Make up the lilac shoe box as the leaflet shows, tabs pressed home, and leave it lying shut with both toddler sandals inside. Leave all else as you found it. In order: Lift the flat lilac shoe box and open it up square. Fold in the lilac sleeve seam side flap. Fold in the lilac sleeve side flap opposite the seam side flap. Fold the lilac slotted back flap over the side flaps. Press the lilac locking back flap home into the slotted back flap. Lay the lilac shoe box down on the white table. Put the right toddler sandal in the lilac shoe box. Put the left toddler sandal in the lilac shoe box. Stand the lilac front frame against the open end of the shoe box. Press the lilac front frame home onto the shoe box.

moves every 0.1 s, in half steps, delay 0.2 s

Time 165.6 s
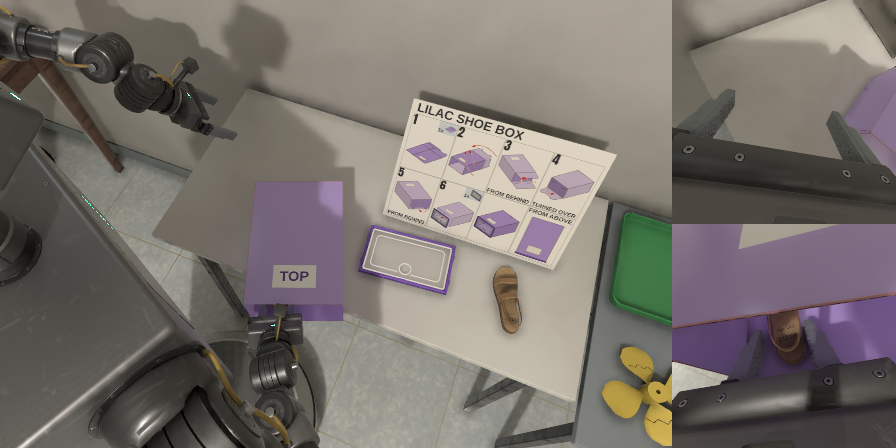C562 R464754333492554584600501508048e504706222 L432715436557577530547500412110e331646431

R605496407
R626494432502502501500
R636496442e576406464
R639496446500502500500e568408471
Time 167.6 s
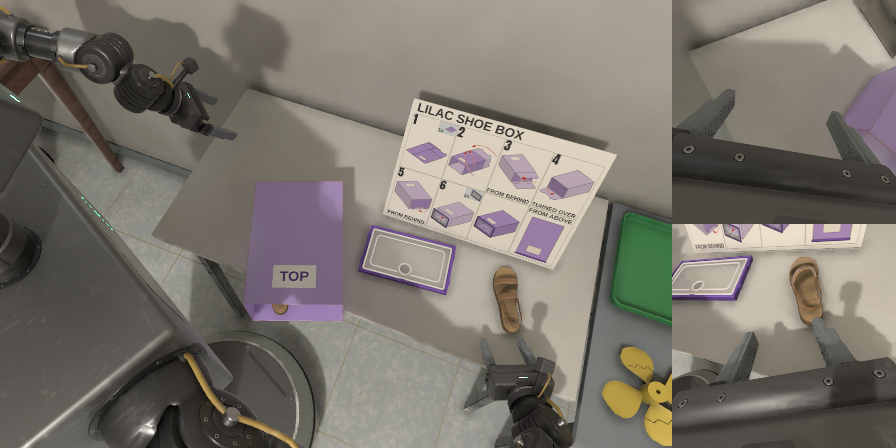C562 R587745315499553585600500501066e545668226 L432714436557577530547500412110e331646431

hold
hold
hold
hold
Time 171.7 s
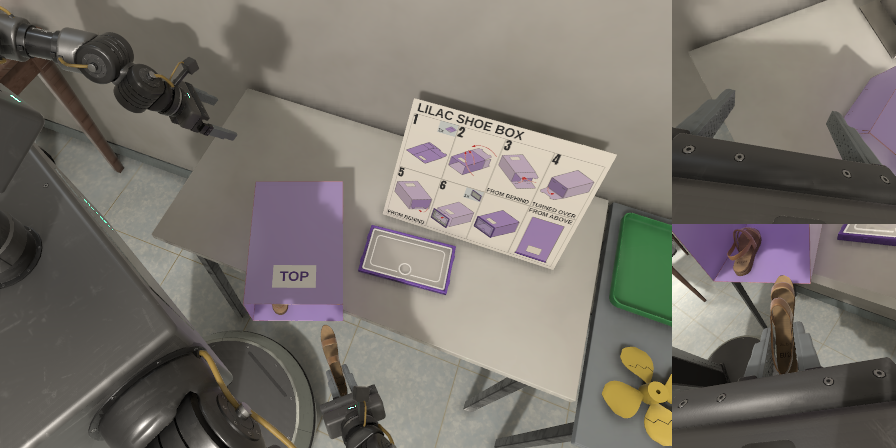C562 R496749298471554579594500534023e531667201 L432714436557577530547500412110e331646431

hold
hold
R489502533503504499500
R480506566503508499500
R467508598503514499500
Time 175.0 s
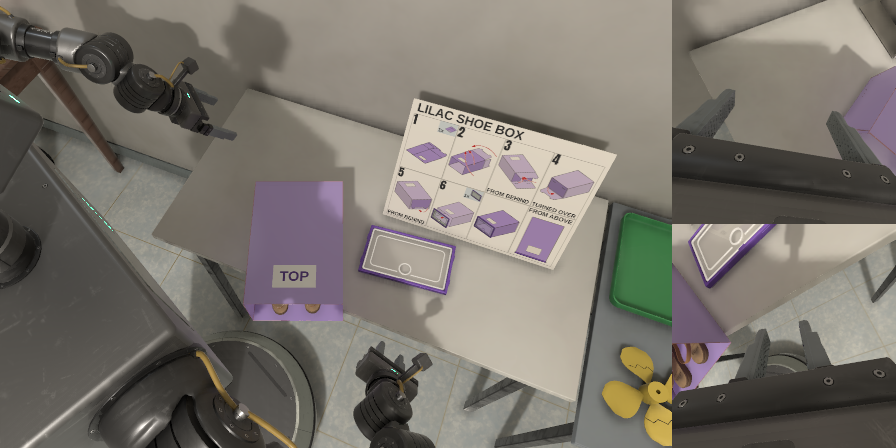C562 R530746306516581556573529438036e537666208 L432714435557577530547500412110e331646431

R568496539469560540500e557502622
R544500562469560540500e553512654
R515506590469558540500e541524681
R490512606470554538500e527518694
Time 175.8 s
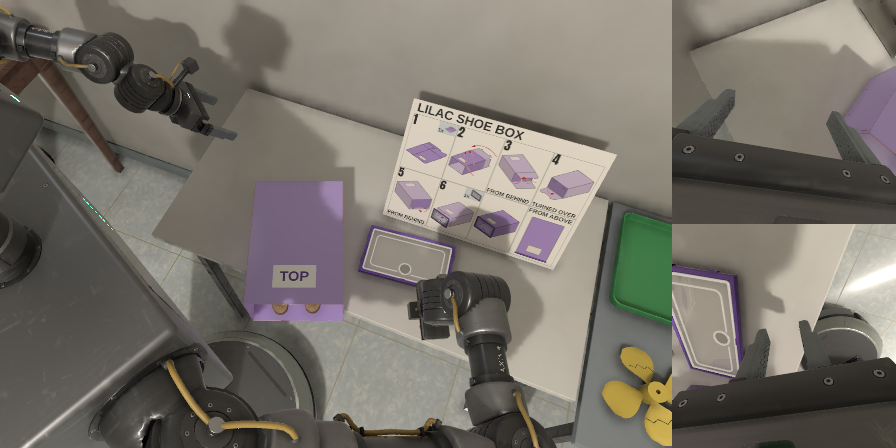C562 R540748335494599513493512401036e551664264 L432714436557577530547500412110e331646431

R469510586485530519500e468488622
R478508561491522513500e469500586
R486504534494512506500
hold
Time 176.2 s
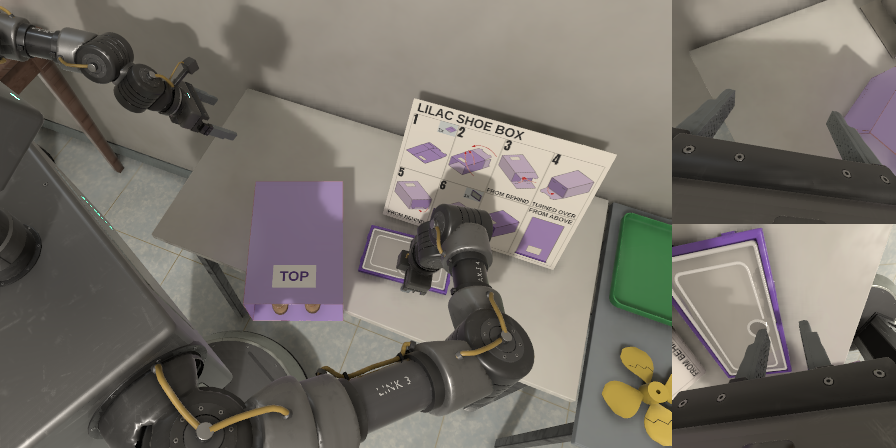C562 R535749350485599505474501403036e546661290 L432715436557577530547500412110e331646431

hold
hold
R500500500
hold
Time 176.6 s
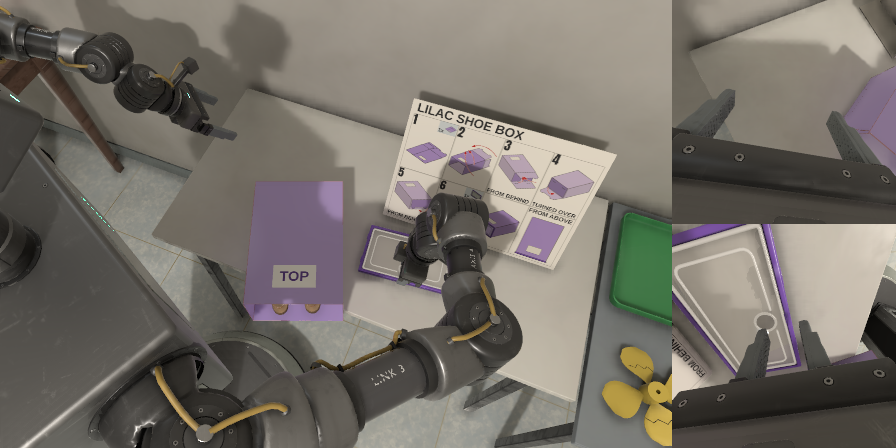C562 R535750351484599504472500404036e545661292 L432714435557577530547500412110e331646431

R502500501
hold
R502500501
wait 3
R499520497501500503500
R499540497501502503500
R498544495
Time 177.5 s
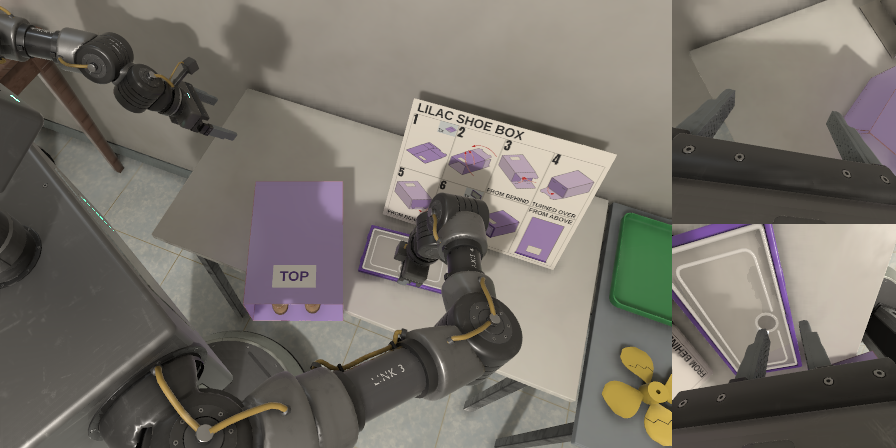C562 R535750352484599505472500404036e544662292 L432714436557577530547500412110e331646431

R500530500
R501516498
hold
hold
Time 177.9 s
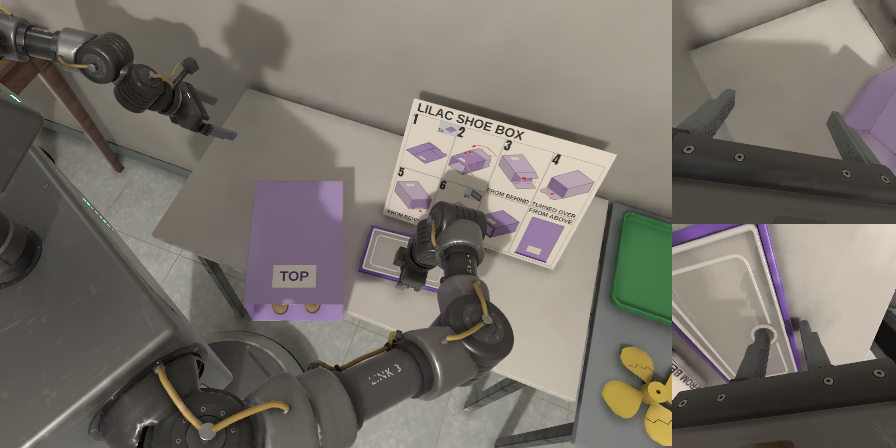C562 R535757351483598505471500404036e542665293 L432714436557577530547500412110e331646431

R500498500500500500478
hold
hold
R500500500
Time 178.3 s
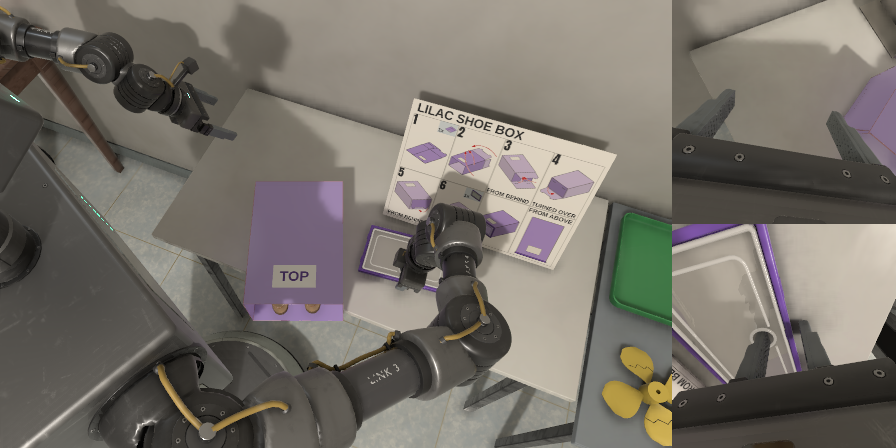C562 R535757351483598505471500404030e542665293 L432714436557577530547500412110e331646431

hold
hold
R500500500500500500494
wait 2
R506472515510498499500 L509492496498496499470
R511444526521498495500 L522484489496490500500
R514426521537496495500 L538474484493484501500
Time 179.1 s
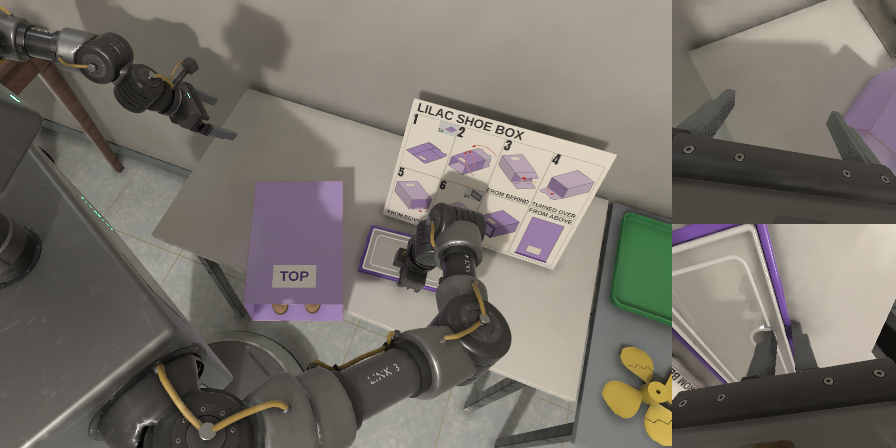C562 R535754353484598508472503404019e543665292 L433714435557577530548499412110e332646431

R508436498549494494500 L548468478493482501500
R501466455558492493500 L555462475491478500500
R489494419568490492500 L561456472489474499500e643486543
R480512394571490491500 L563454473488474501500e657460542
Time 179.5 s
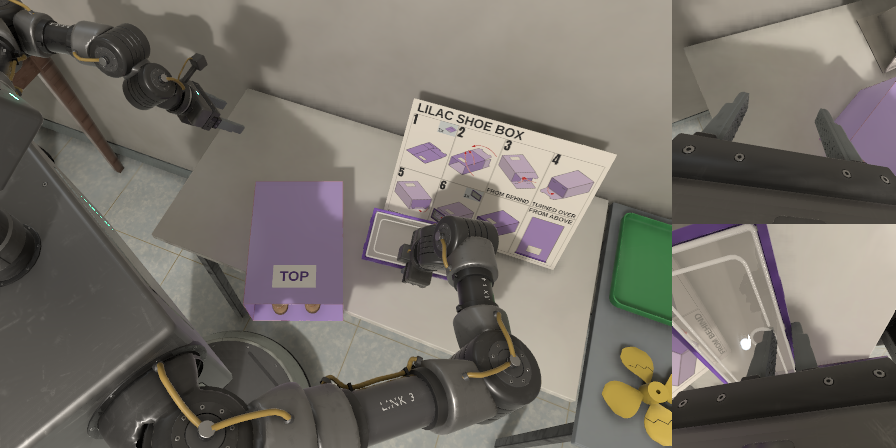C562 R536745350487592538477535409019e550664270 L442708431553578533559493420080e347649437

R478514386575490491500 L564456473490472501500e668430539
R479514384576490489500 L564462473488470501500e667404524
R479514384577492487500 L563468473488468501500e664388507
R478514386577492487500 L564480471486466501500e655394491
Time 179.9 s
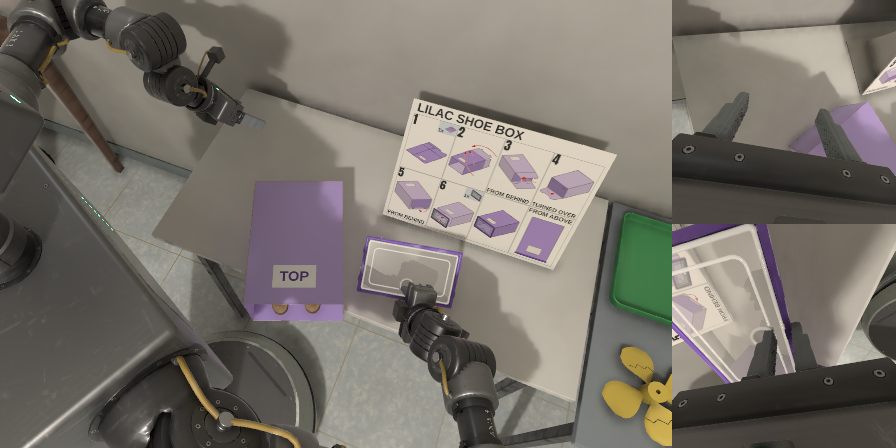C562 R532747330488564576486574435019e543670226 L454700426547580536573487433080e377638444

R468512392576492486500 L566496467484462500500e649416474
R442512426574490485500 L564518466484460500500e636440462
R412510466570492488500 L558534468484462500500e621458457
R384512501559492491500 L548550469484464500500e603474456
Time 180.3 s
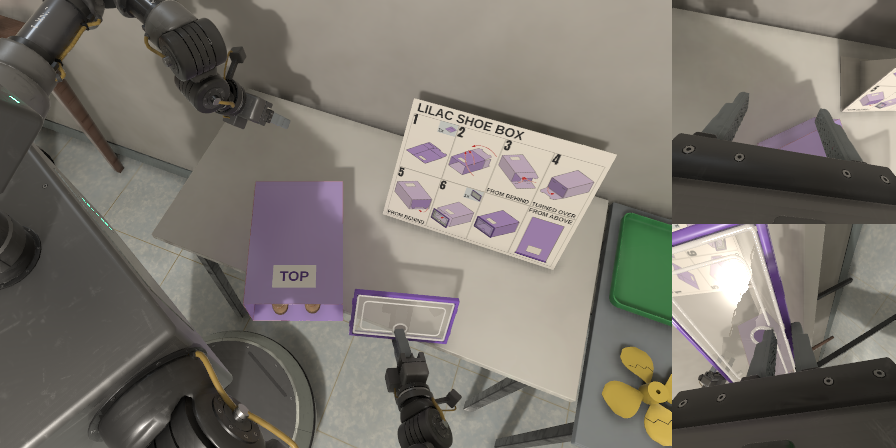C562 R527749313487528595494596471019e530677209 L465699420539584538585482451080e405621440

R374514518542496493500 L539560474485466499500e584488459
R372516526523498495500 L530564478488470498500e570504463
R369520527511498497500 L525566479489474499500e555526470
R376520528 L519560481491480500500e536540479
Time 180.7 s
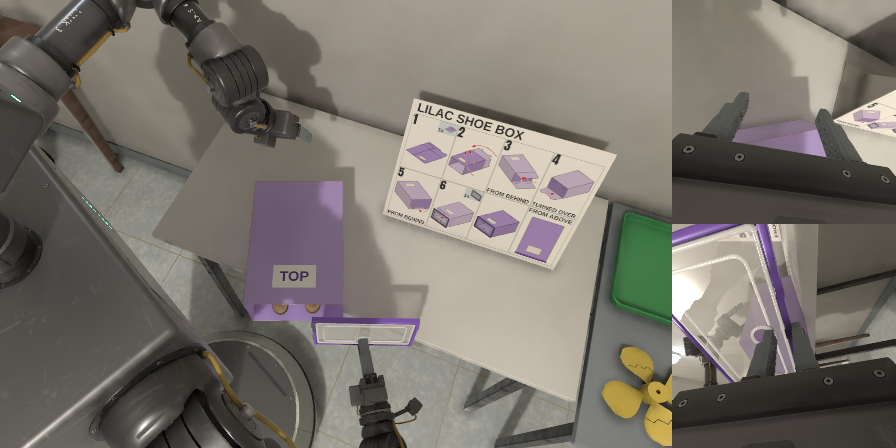C562 R501752315484497599500600503019e515694213 L474712415530588538595478476080e423618432

R377520529 L516552484491484500500e526540487
R393518526 L513540489494486499500
R418512517 L508528493496490500500
R454508509 L505516496498494499500
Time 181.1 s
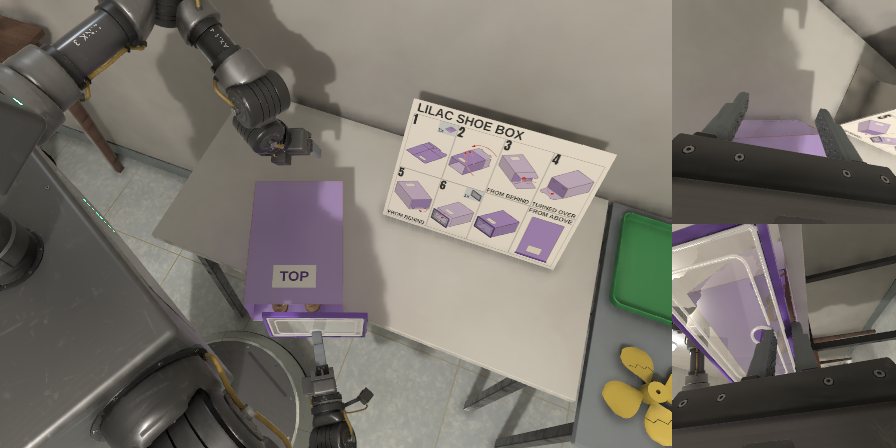C562 R479755321484497599501600503019e506703216 L477721412526589537597477488080e429625428

L502506496498498499500
L501500498
hold
hold
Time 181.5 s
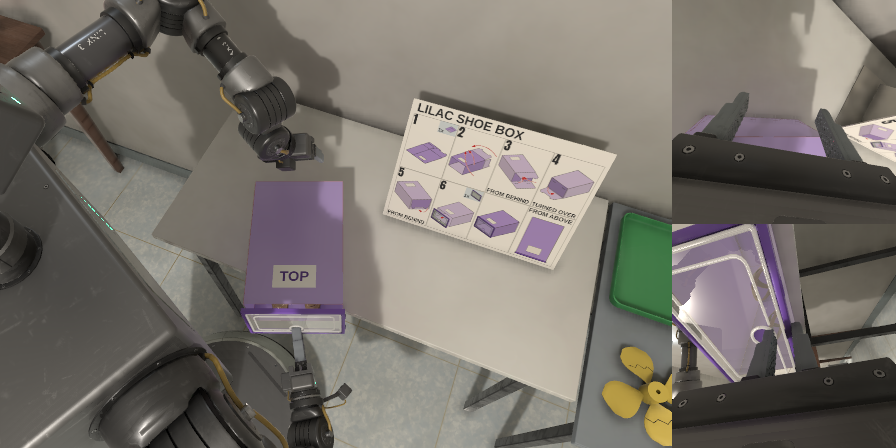C562 R475756321484497599500600503019e503705218 L478722411526590536597476490080e430627428

R499500506506500501500 L499524497
R500500513511500501500 L499548493
R498500517511500501500 L499566488
R499500518509500500500 L500560484
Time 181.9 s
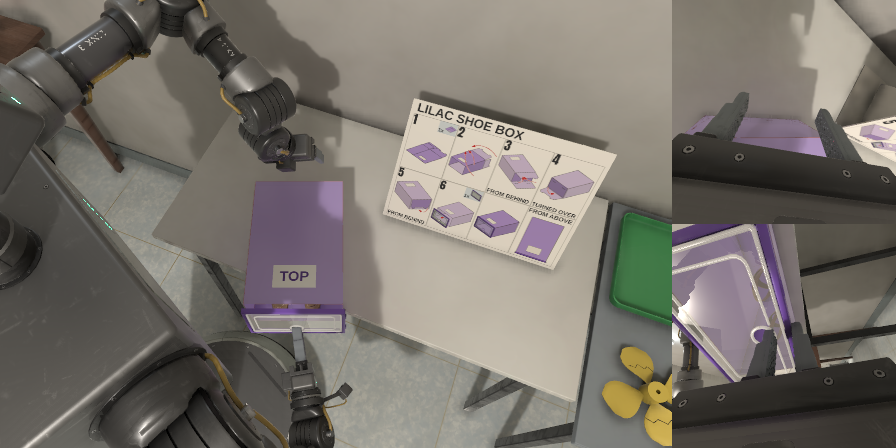C562 R475756323484493598500600507019e502706219 L478728410526590536597476490080e430631427

R499500515 L498542478
R500500513 L500518475
R501498512 L501504482
R501500512
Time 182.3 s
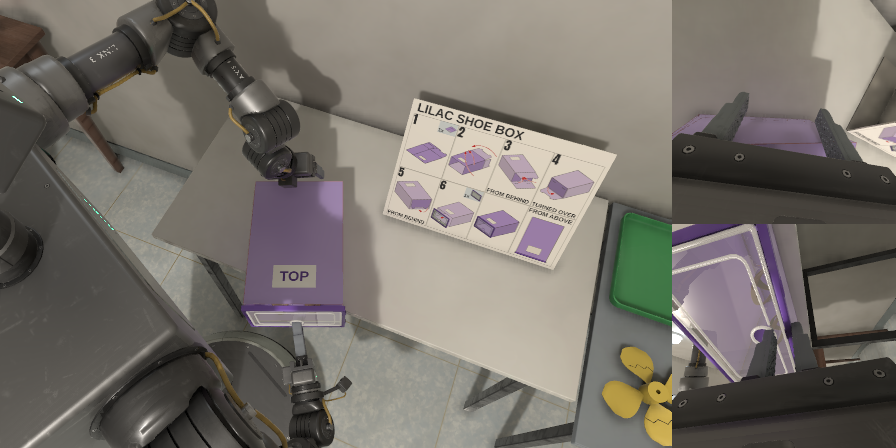C562 R475756326483490598500599510019e500708222 L478735407526590536597476490080e433638425

R501500512
R498500512
hold
R499498506
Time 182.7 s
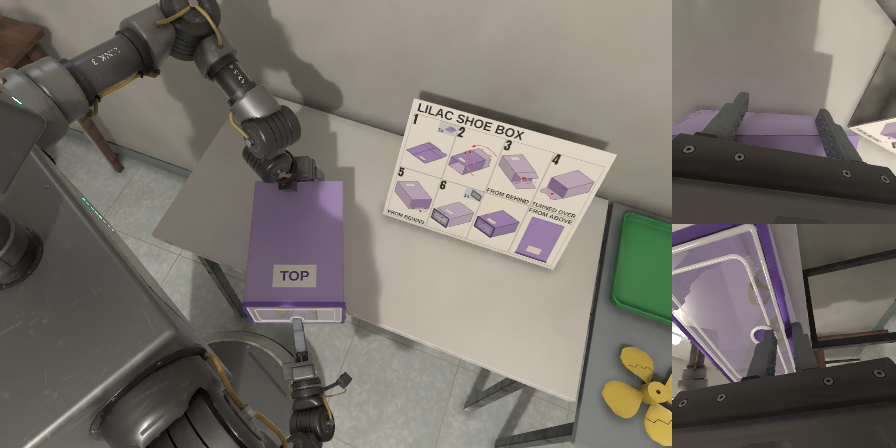C562 R475756327483490598500599510019e500709223 L478735406526590536597477490080e433638424

hold
hold
R500498504500500500514
hold
hold
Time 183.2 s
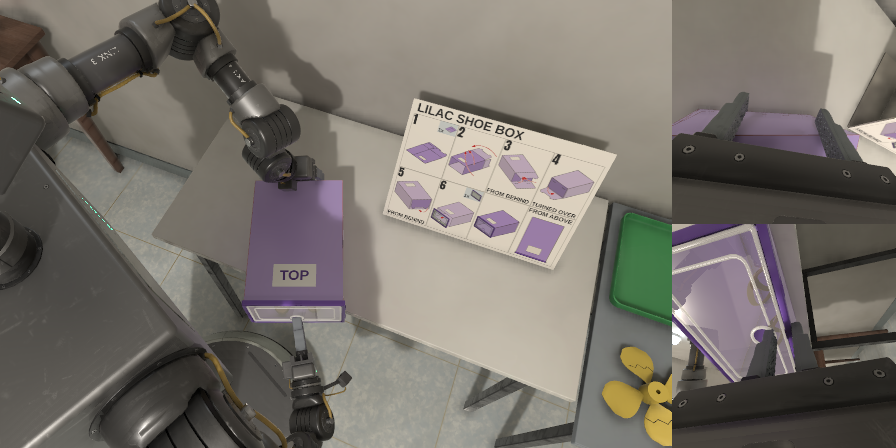C562 R475756328483490598500600510019e500709223 L478735407526590536597477489080e433638424

L500500500500500500500
R499500493
R500500484
R500500475
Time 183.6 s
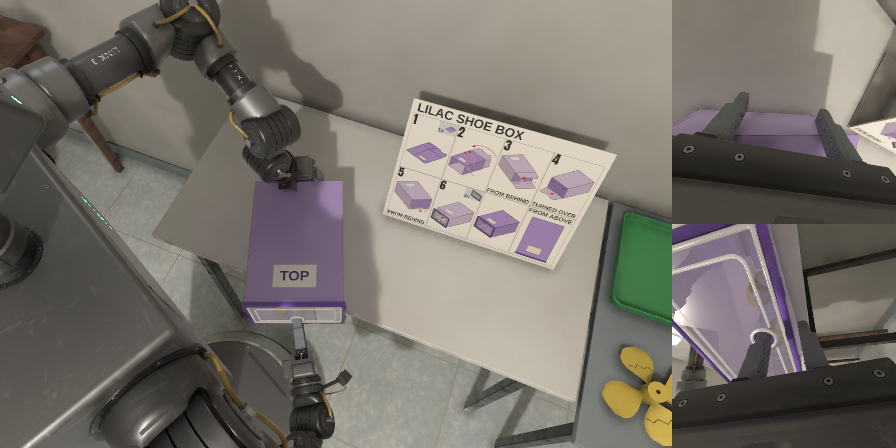C562 R475756328483490598500600510033e500709223 L478735406526590536597477489080e433638424

R500500470
R497492476500500500540
R496476486496500500540
R493458496491500500540e533472481
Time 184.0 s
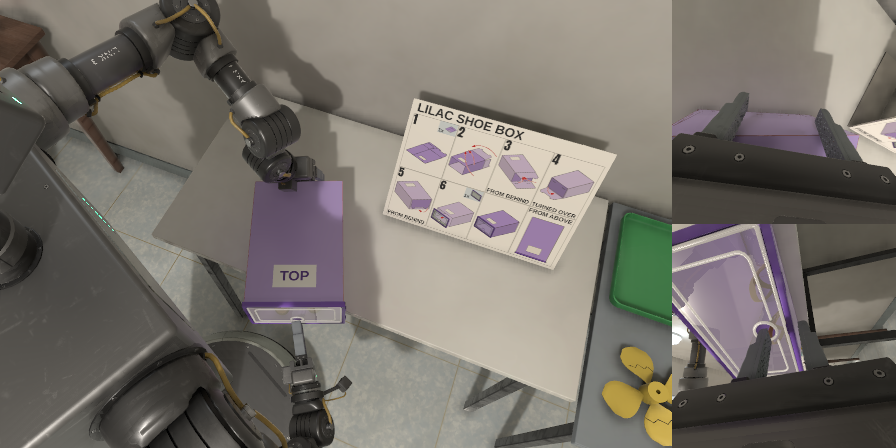C562 R475756323483490598500600510033e500707220 L478735406526590536597477490080e433638424

R494448499488500501540e541464479
R494448499489500499540e536468479
R492456498491500500532e528474481
R494470499
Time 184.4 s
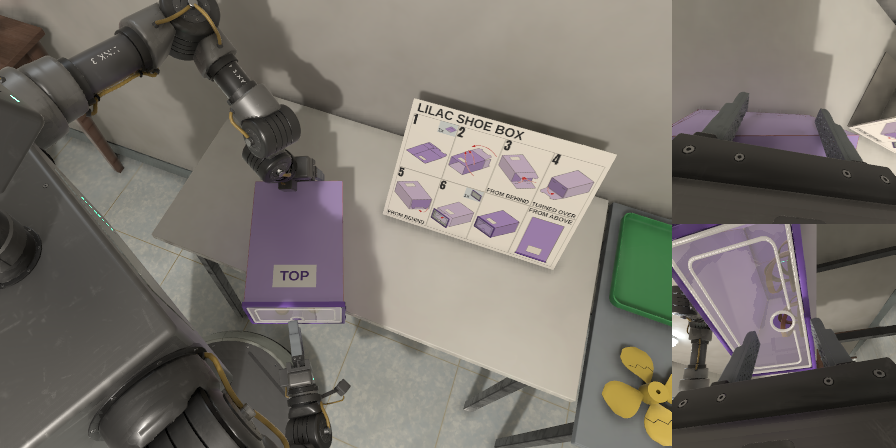C562 R473747322484497599500600503083e507701216 L478735406526590536597477490080e433638424

R498484499497500501500
R500496504
R501500512
R499500518
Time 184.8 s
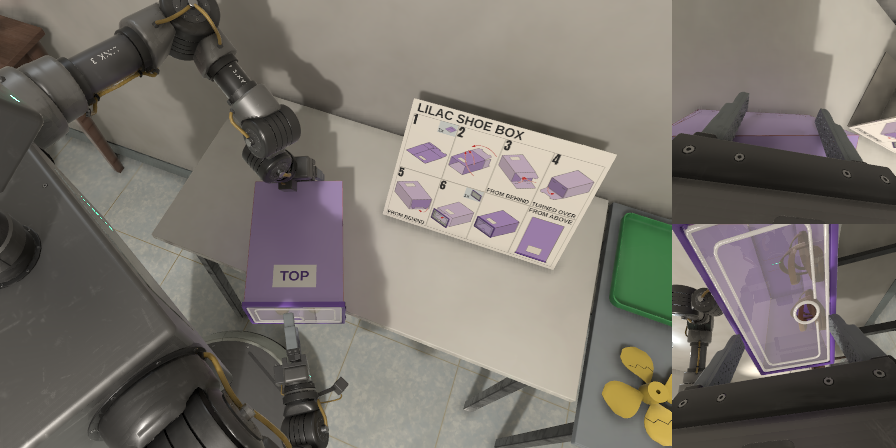C562 R473743322484500599500600500101e509699214 L478735406526590536597477490080e433638424

R499500518
R500500513
hold
hold
